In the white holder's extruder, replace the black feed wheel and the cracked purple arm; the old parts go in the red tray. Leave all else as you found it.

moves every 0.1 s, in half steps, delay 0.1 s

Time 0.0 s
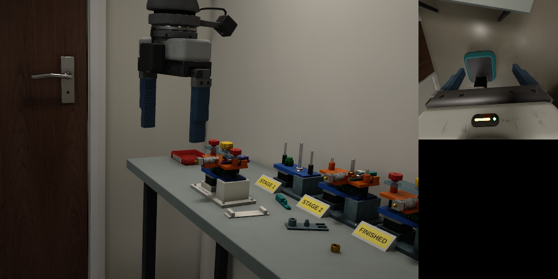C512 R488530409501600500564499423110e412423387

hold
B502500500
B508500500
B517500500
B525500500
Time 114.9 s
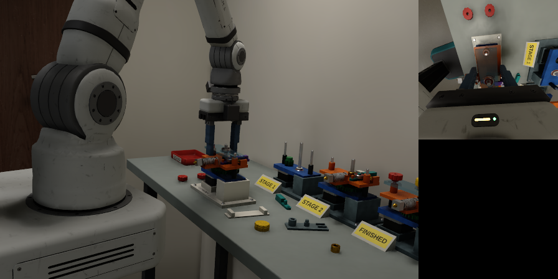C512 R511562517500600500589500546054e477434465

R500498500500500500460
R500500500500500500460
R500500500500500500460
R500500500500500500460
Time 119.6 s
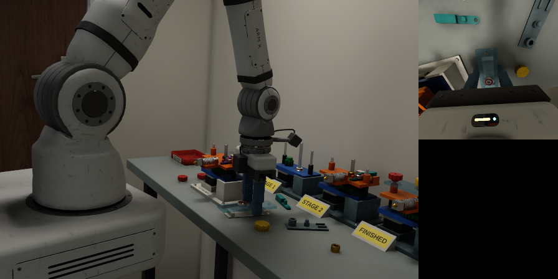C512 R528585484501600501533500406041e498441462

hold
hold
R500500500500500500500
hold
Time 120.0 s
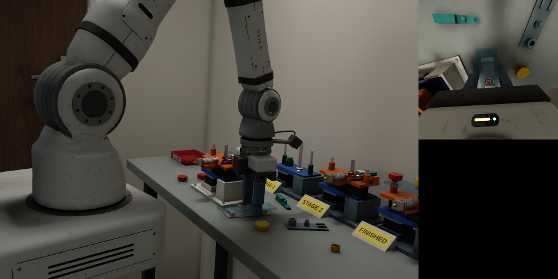C512 R528586484501600501533500406041e499441462

hold
hold
R500500500500500500513
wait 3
R500498500
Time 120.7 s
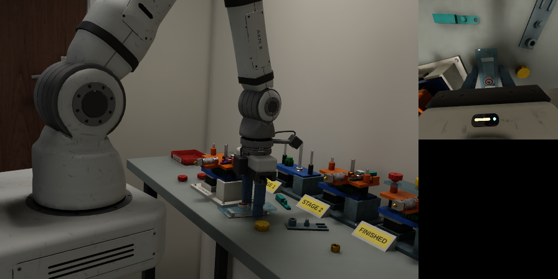C512 R528586484501600501533500406052e499442462

R500484500
R500462503500500497500
R500436508500498497500
R498416516500496500470
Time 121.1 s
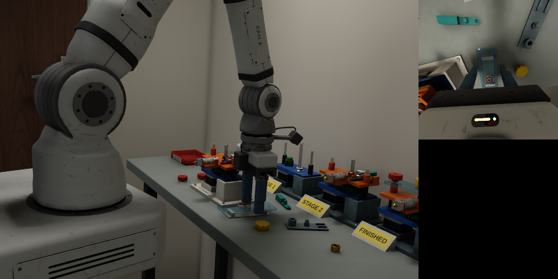C512 R528582484501600501533500406054e496439460

R498404527500496500500
R496402534500496500500
R494412547500492500500
R494430561500490500500
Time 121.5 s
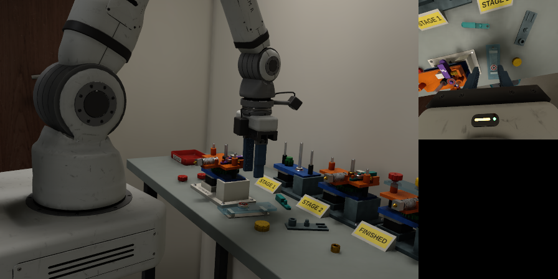C512 R527563489502600501535500406038e483431452

R492466576501488499500
R491500586501488499500
R492520576500490500500
R494524558500492500500
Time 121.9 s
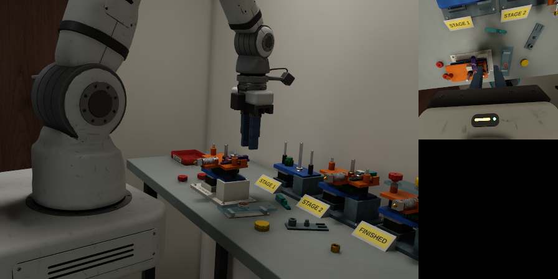C512 R525554504503600501543500410024e479430455

R496516531
hold
hold
R501500499
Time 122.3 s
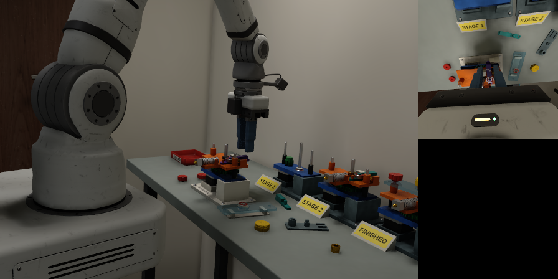C512 R524558512503600501546500411024e481433461

R500502500
R500516500501498499500
R500532500501496499500
R500530500501496499500
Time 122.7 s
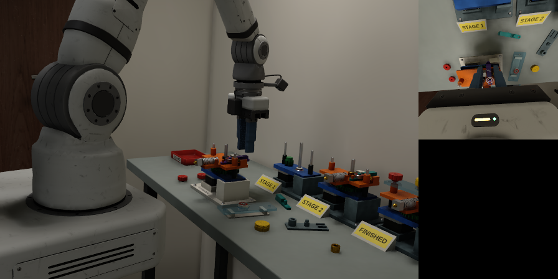C512 R524559512503600502546500411024e481434462

R500518500
hold
R500502500
R501500501500500500476
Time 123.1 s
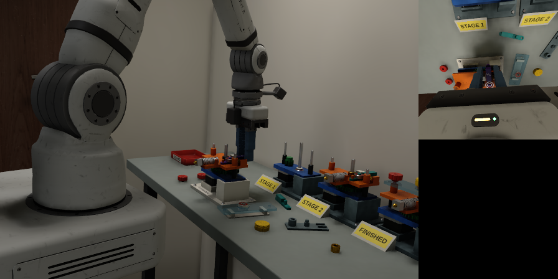C512 R524563512504600503548500412024e483435464

R500500500
hold
hold
hold
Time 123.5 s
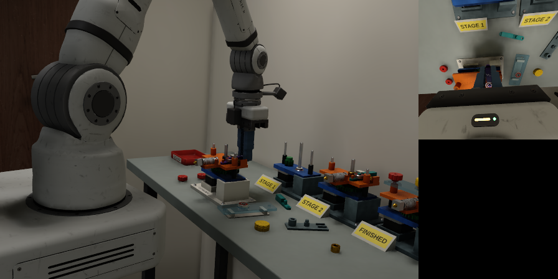C512 R525564512504600503548500412012e483435464

hold
R500488500
R499474499
R499456499
R497444500
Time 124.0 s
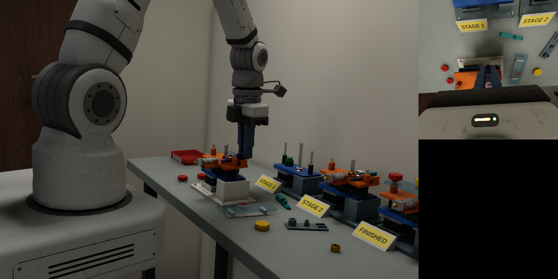C512 R524561512504600503548500412011e482434463

R497440500
R499444499
R499466499
hold
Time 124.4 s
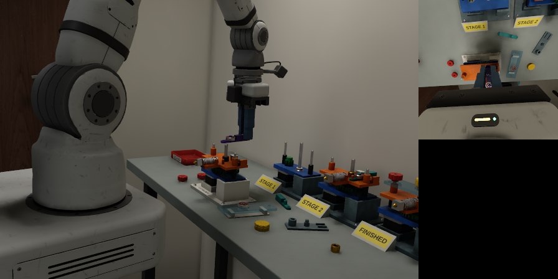C512 R524549512504600503548500412011e477430457

hold
R500500500
R498500504500498500500
R491504525500488500500
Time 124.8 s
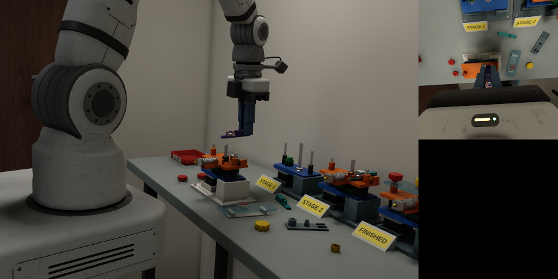C512 R524548512504600502548500412011e476430456

R482508550500474500500
R470514578497462500500
R460518598497452500500
R456520611499446501500
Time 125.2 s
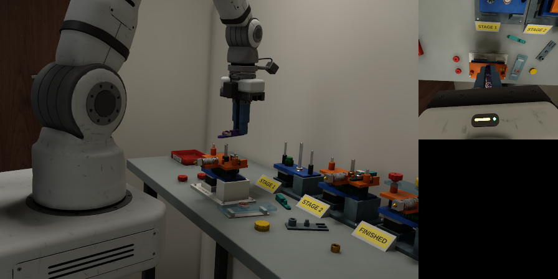C512 R520550521504600502562499421011e477432462

R454522612499444501500
R456528611499444501500
R457532612499444501500
R457536612501446501500
